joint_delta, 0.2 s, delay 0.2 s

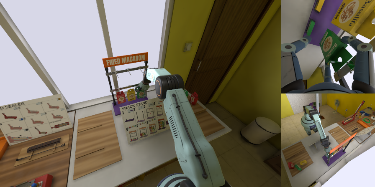R joints 10 58 55 13 45 -20, 739 -91 947, 33 9 -94, 94 3 34, 87, tips 0 -58 147, 43 23 146, -43 22 147. Torso joints 318. Base. Camera 47 180 1578, 70 -26 -66, -35 -94 0

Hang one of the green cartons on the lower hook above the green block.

R501498503501498498498t500500500i500500501m500500501 B500500500
